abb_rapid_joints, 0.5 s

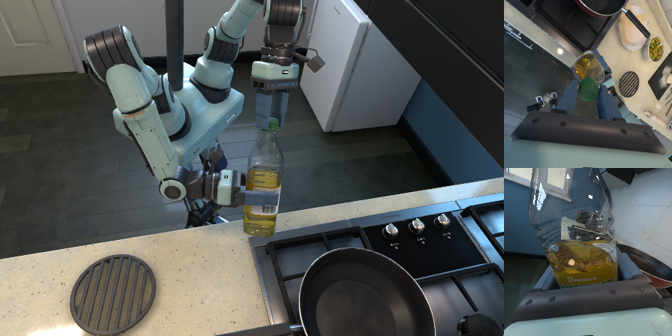R joints 45 12 9 130 105 70 -12, 416 -269 1053, 87 50 1, 44 -77 47, 81. L joints -46 34 13 63 -21 70 -141, 360 -213 1196, 23 -41 -88, -32 -89 32, 38. Torso joints 326. Camera 583 -732 1702, -28 58 -76, 85 52 8
T_ROB_R: MoveAbsJ [44.6,12.1,9.2,129.8,105.3,69.6,-11.7], vmax, fine, tool0;
T_ROB_R: g_MoveTo 81.4;
T_ROB_L: MoveAbsJ [-45.8,34.2,12.9,62.6,-20.5,70.0,-140.5], vmax, fine, tool0;
T_ROB_L: g_MoveTo 38.1;
Set_torso [326.4];

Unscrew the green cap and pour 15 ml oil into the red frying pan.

T_ROB_R: MoveAbsJ [44.6,11.9,9.2,129.9,105.3,69.5,-11.7], vmax, fine, tool0;
T_ROB_R: g_MoveTo 78.2;
T_ROB_L: MoveAbsJ [-45.8,34.1,12.9,62.7,-20.5,70.0,-140.5], vmax, fine, tool0;
T_ROB_L: g_MoveTo 29.5;
